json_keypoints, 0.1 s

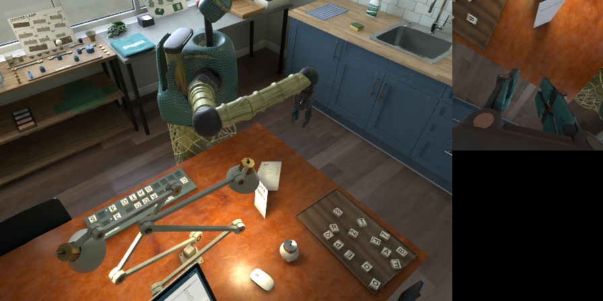R 596 -338 341, 0 0 -100, -91 41 0, 44. Base. Camera 590 -1539 1301, -21 68 -71, 96 26 -3
{"arm": {"points": [596.2, -337.8, 461.2, 624.7, -351.1, 341.2, 566.6, -325.4, 341.3]}, "base": [0.0, 0.0, 0.000]}

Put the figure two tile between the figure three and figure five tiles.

{"arm": {"points": [624.5, -363.4, 443.8, 653.2, -376.8, 323.8, 595.2, -351.0, 323.9]}}
